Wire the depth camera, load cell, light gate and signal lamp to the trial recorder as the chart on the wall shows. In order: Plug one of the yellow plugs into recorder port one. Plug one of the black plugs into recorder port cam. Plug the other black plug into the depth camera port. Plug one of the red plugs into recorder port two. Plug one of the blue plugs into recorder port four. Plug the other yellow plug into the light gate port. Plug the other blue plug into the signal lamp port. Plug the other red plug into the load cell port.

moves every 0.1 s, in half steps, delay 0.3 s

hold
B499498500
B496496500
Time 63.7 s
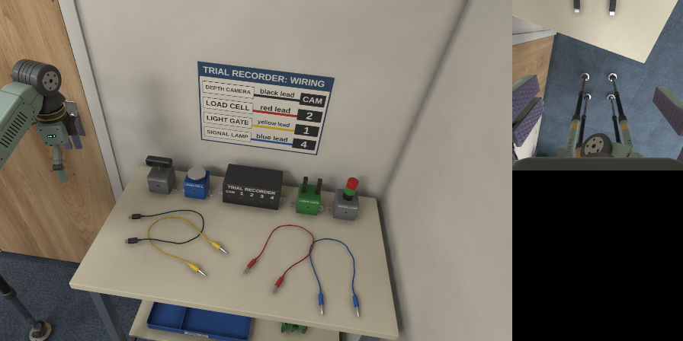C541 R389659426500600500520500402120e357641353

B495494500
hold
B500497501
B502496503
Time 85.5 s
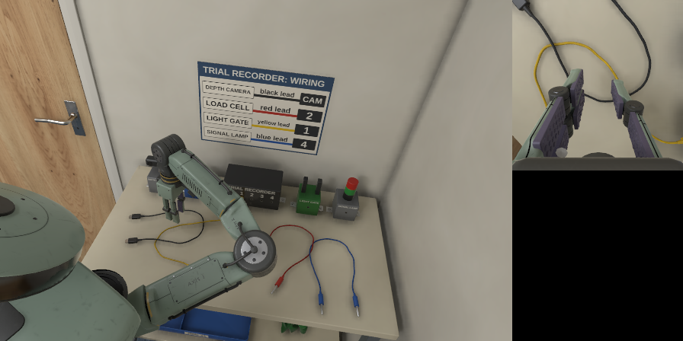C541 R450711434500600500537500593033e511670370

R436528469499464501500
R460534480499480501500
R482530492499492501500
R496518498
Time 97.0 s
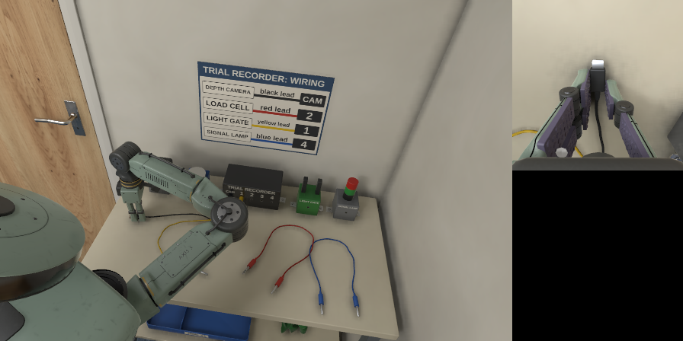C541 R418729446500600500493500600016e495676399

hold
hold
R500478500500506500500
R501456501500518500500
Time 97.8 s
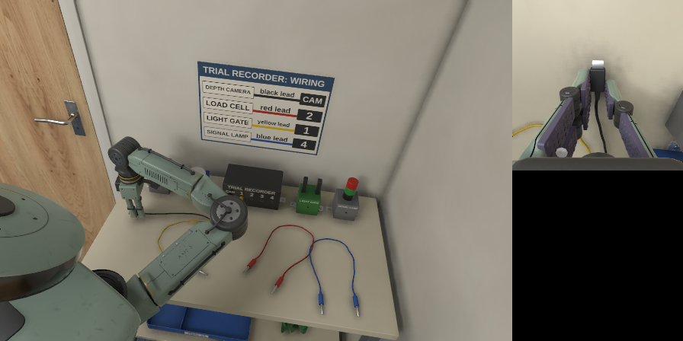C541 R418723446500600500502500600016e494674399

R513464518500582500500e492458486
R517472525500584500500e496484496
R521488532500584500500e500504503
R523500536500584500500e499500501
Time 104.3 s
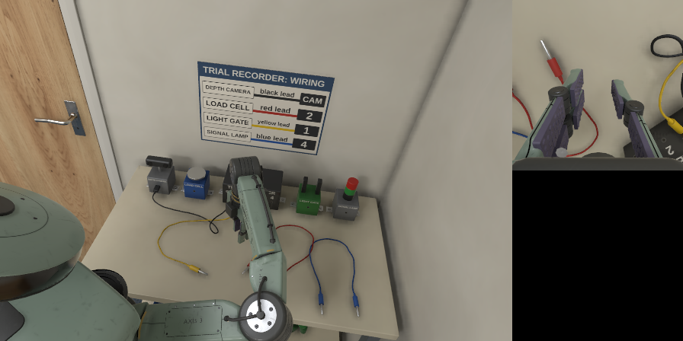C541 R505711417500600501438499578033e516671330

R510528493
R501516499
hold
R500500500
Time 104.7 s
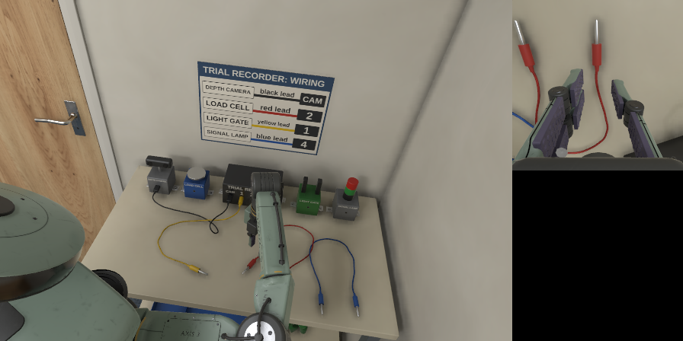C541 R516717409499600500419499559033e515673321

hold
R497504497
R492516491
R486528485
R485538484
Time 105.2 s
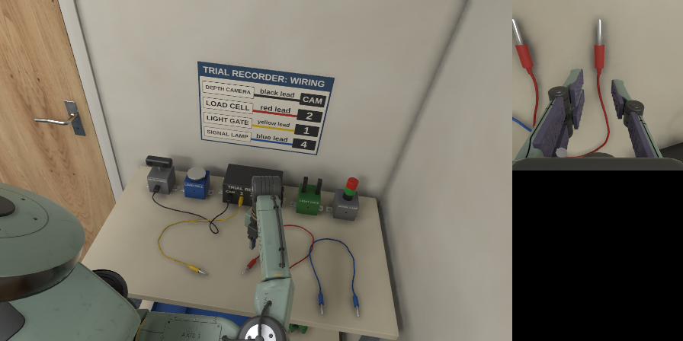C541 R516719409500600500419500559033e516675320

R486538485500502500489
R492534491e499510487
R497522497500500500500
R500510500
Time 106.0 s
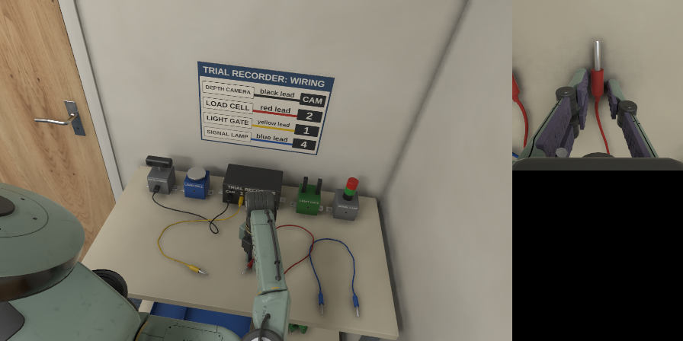C541 R513729406500600500419500559022e516679316

hold
hold
hold
hold
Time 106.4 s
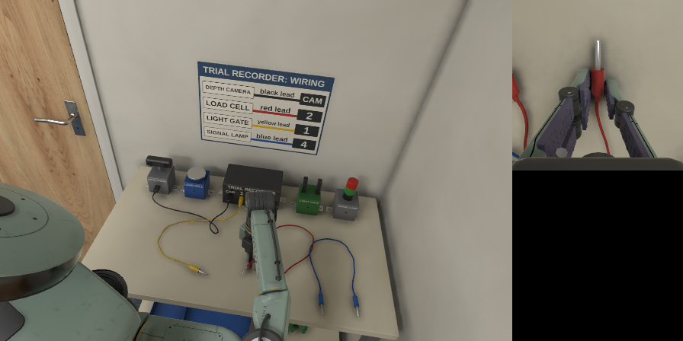C541 R513729406500600500419500559014e516679316

hold
hold
hold
hold
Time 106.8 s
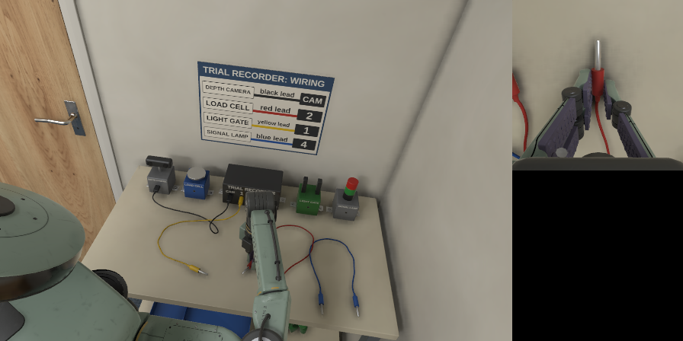C541 R513729406500600500419500559013e516679316

R500478500500506500500
R500454503500516500500
R498438510500542500500e492456512
R496440517500564500500e491446519
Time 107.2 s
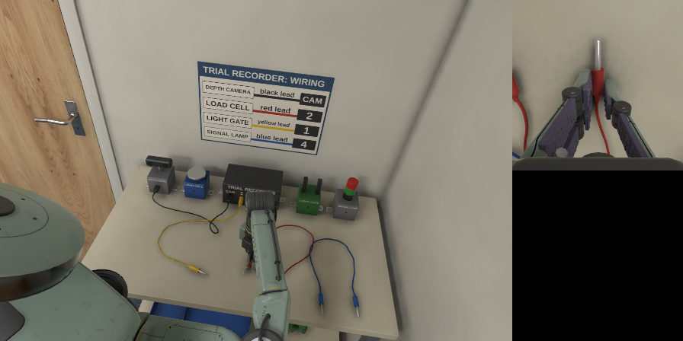C541 R513729406500600500420500559012e516679316

R496448528500578500500e490444528
R494456535500582500500e490448534
R494470541500584500500e490452539
R494478544500584500500e490456539
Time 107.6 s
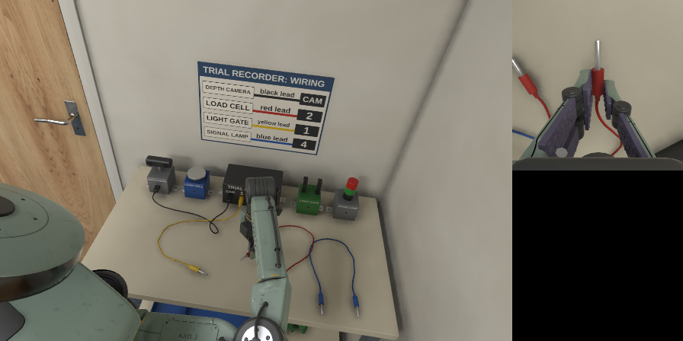C541 R513717408500600500444500583012e514672318

R492486545500584500500e501484545
R492492545501584499500e504498543
R494498544501584499500e504502543
R494498544500584500500e505504544
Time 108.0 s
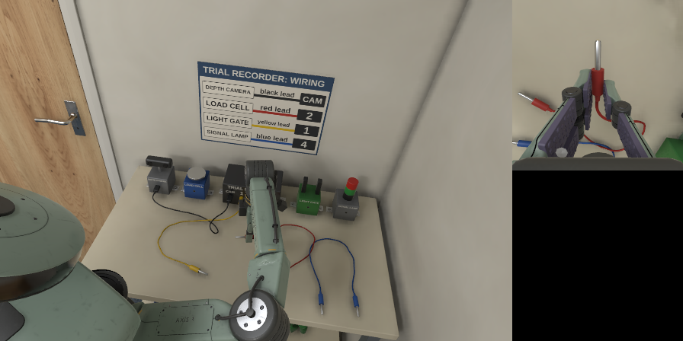C541 R512711417500600500500500600012e512662326

R492500545500584500500
R494504546500584500500e502504544
R494506546501582499500e502510544
R495510548501584499500e498504545
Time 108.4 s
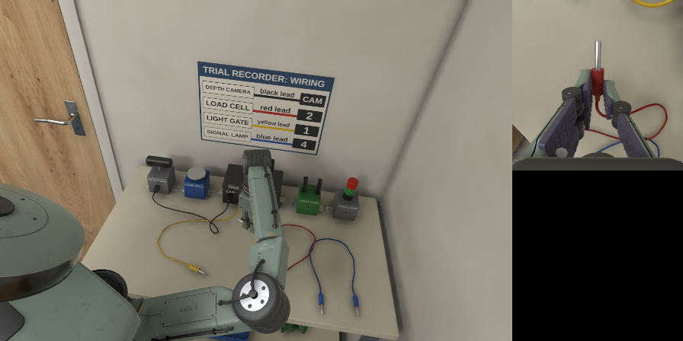C541 R510710426500600500557500582012e513662335

R495516551501582499500e492492545
R495520551503580500500e501514548
R497528547503572500500e504524545
R500534541500558500500
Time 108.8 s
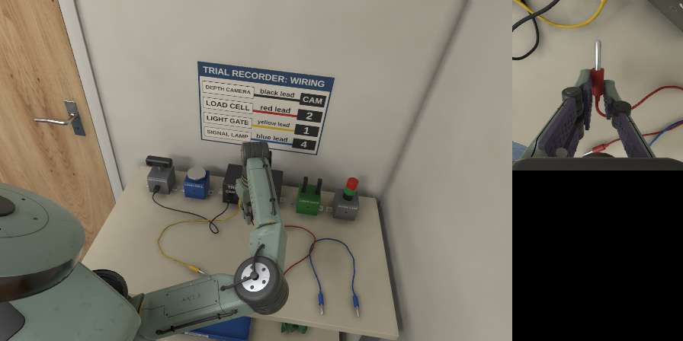C541 R509712436500600500593500537012e514662345

R502532531500534500500
R501528521500516500500
R501518510
R500506506501502499500
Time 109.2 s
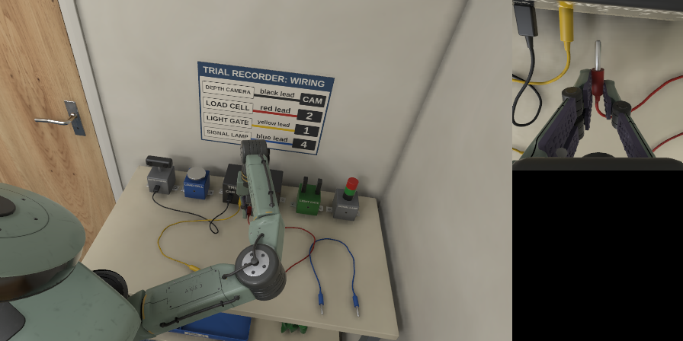C541 R509717445500600500600500491012e513665355

hold
hold
hold
R501498501
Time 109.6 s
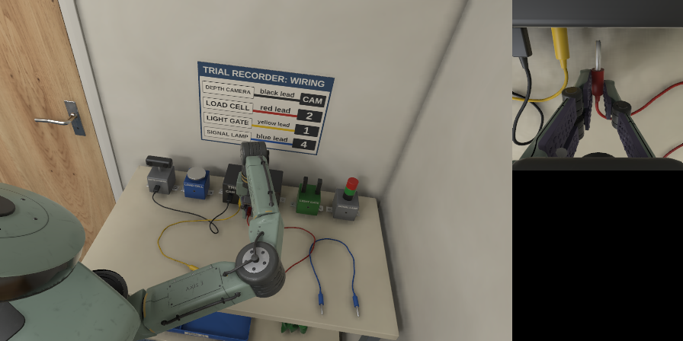C541 R509721447500600500599500486012e514667357

R501498504
R500500508
R500500508
R501500510
R501500510
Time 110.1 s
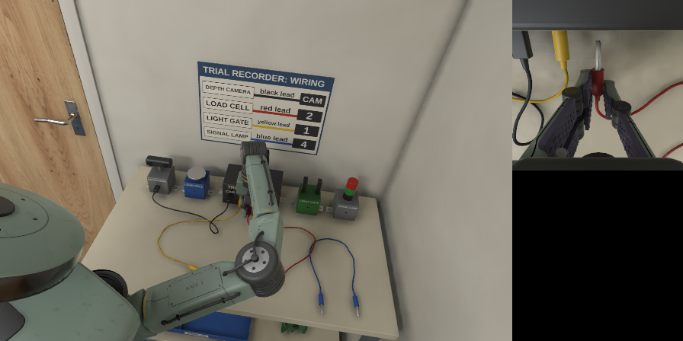C541 R509720448501600500599500487012e513667358

R502500511
R502500511
R502500511
R501500513501500501500
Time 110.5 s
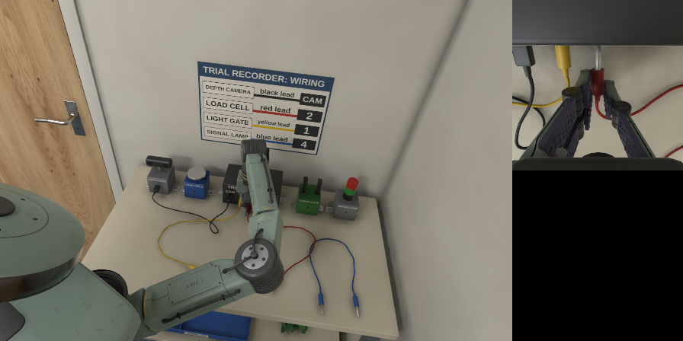C541 R509720450501600500599499487012e513667360

R502498511
R502498511
R502500511501500499500
R502500514
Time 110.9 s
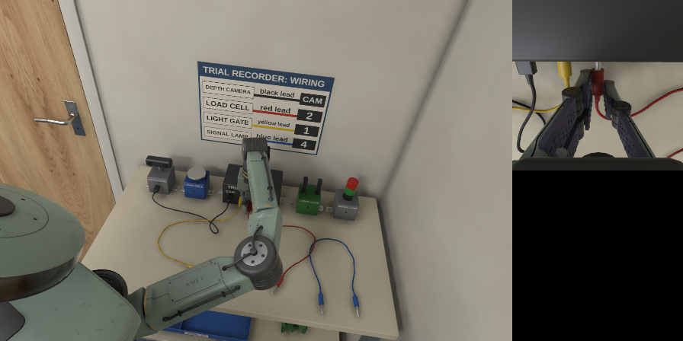C541 R509721452500600500599500487012e513668362

R502500514e495494510
R502498514
R502498514
R502500517
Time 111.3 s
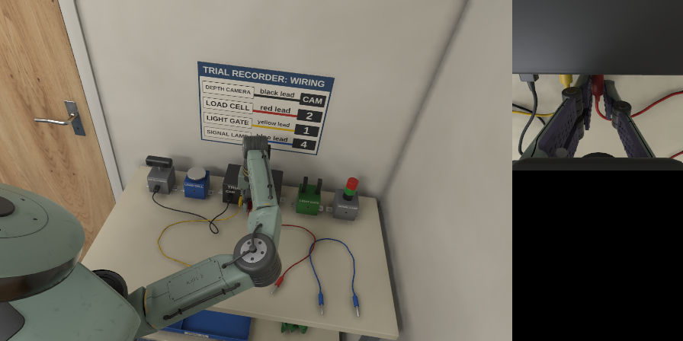C541 R510721454500600500599500487012e512668364

R503500519
R503500519
R502500517
R502500517
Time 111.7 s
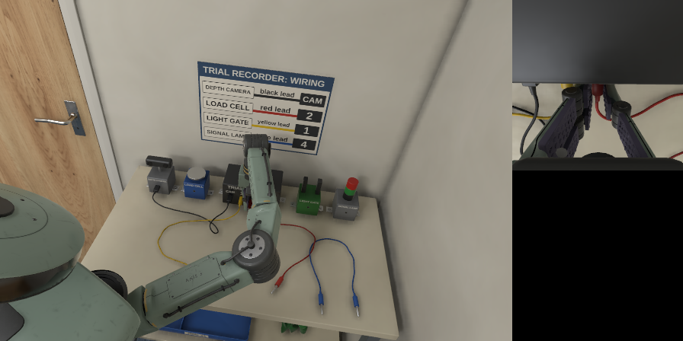C541 R510721456500600499599500487012e511668366

R502500509
R501500501
R500500500
R500498497
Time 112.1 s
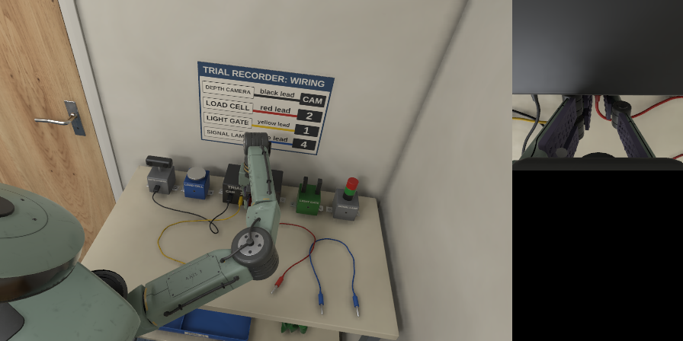C541 R510721458500600499599500487012e511668369

hold
hold
R500500500
hold
hold
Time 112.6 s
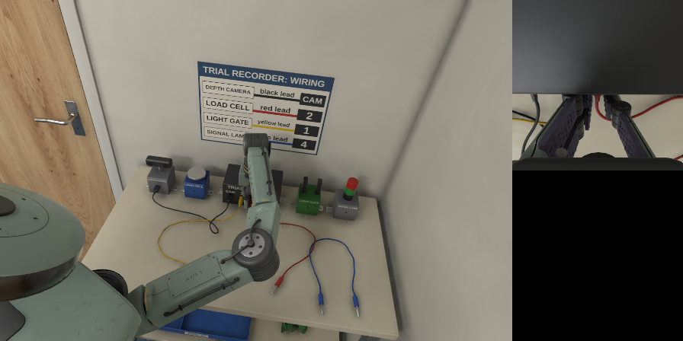C541 R510721458500600500599500487012e511668368

hold
R500500500500500500510
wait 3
R500494497
R506474492
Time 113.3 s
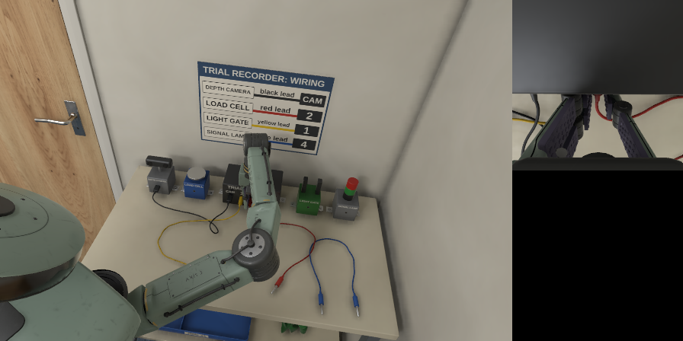C541 R510721458500600500599500487016e511668368

R514454479500508500511
R532454455500532500500
R547466433500556500500e507470434
R554482426500572500500e506472427
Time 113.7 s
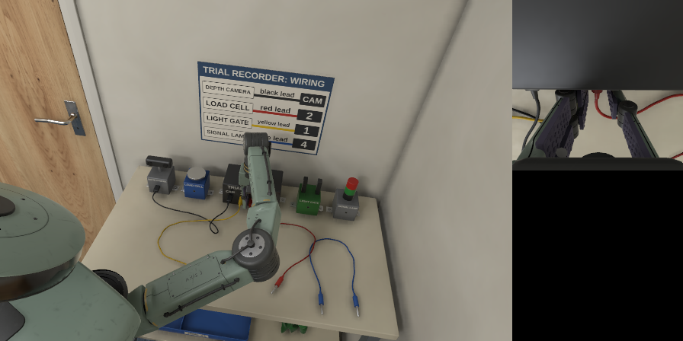C541 R510719457500600500599500487023e511668367

R553492427500578500500e506478429
R548500434499580501500e511504441
R547500435499582501500e511510444
R542502440499582501500e504502448
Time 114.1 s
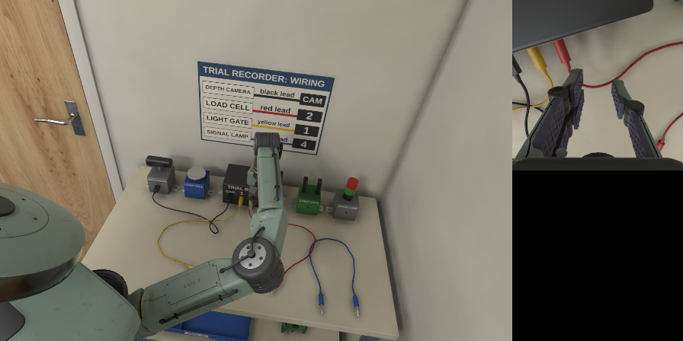C541 R519711445500600501589500454034e512662355

R542500442500582500500e497486449
R541500444500582500500e501498453
R541500444500582500500e505512455
R539502445499582501500e500508456
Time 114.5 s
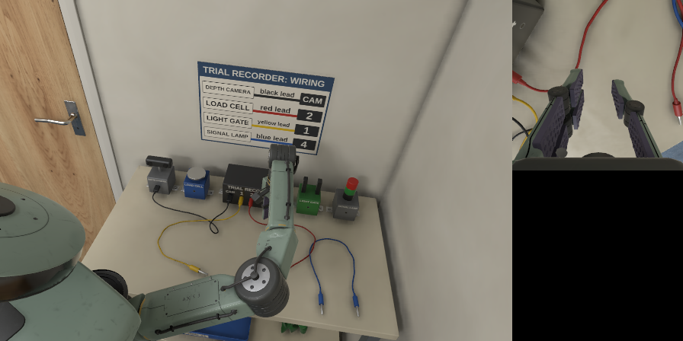C541 R528711432500600500549500413034e514662343

R538500446500582500500e495492459
R539498445500582500500e490484460
R539500445500582500500e496502460
R542502442499582501500e500514462
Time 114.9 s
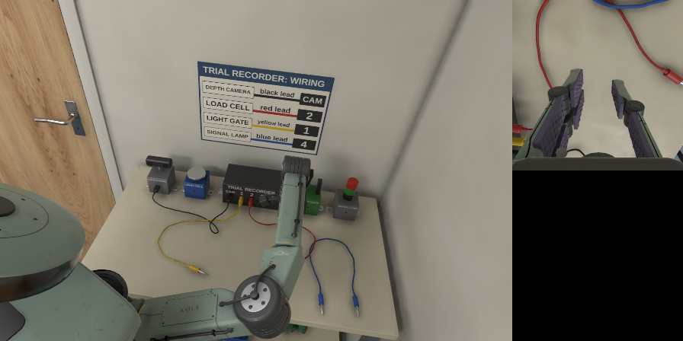C541 R536711420500600500492500400034e514663333

R542500442499582501500e495508459
R544500438500584500500e489492461
R545500437500582500500e486488461
R547502433500578500500e487492463
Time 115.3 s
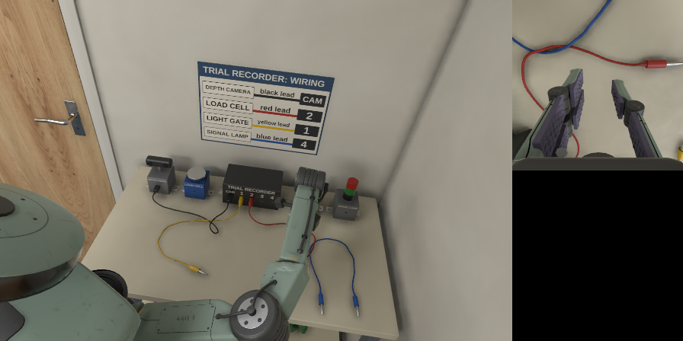C541 R545711408500600500438500421034e513663325

R550508430500574500500e486492464
R547518435499564499500
R539526448500550500500
R523532468500530500500
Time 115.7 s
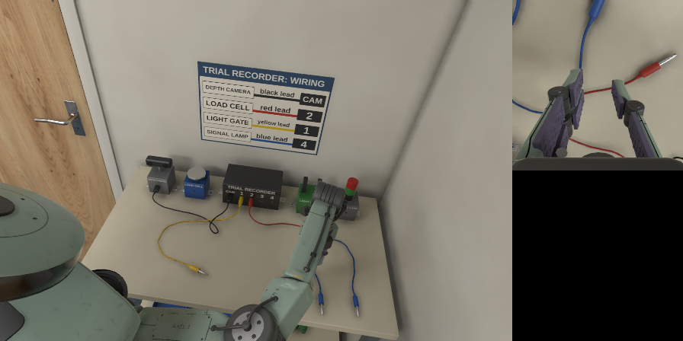C541 R554711395500600501405500469034e510661317

R512532481
R503520494499502499500
hold
hold
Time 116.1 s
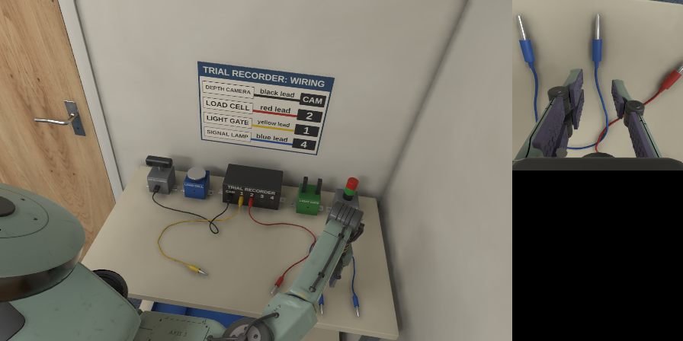C541 R562716384500600501400500506034e509662311

hold
hold
R498512491
R498524483
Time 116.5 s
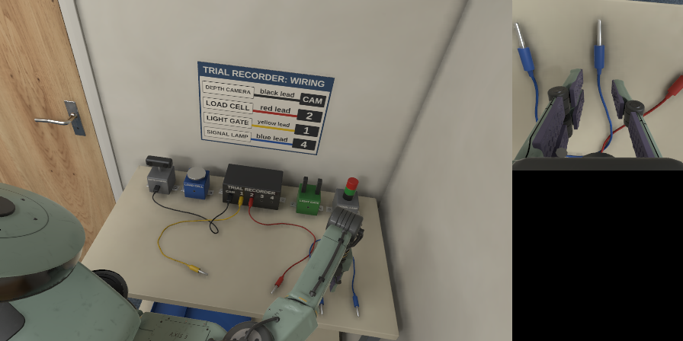C541 R562719383500600500400500507034e509663310

R497536479
R498540480500498500488e497512479
R498536489
R497524494
R499514499
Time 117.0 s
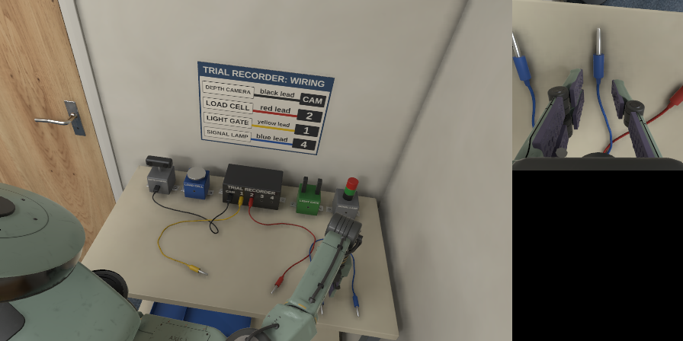C541 R562723381500600500400500506034e509665307

hold
hold
R500500500500500500479
hold
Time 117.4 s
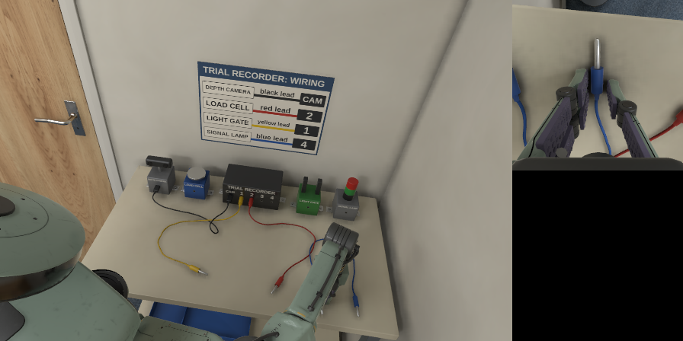C541 R561729379500600500400500506022e509667305

hold
hold
hold
hold
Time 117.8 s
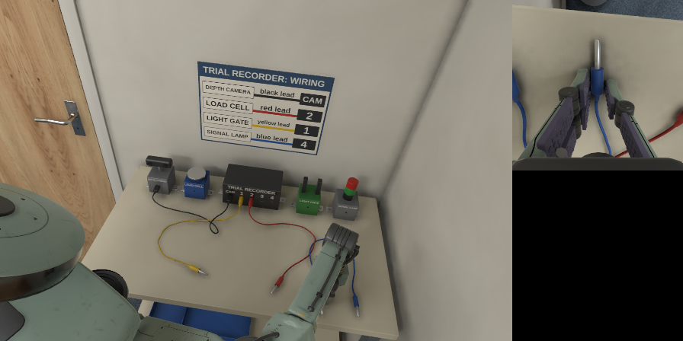C541 R561729379500600500400500506014e509667305

hold
hold
hold
hold
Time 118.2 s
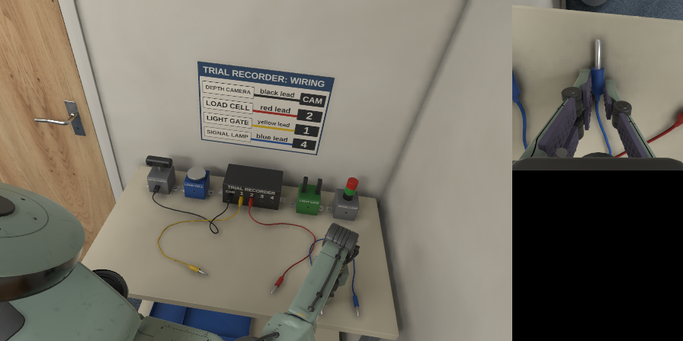C541 R561729379500600500400500506013e509667305

R500476500500496500500
R498450504500488500500
R492428515500464500500
R483424529500442500500e499474523
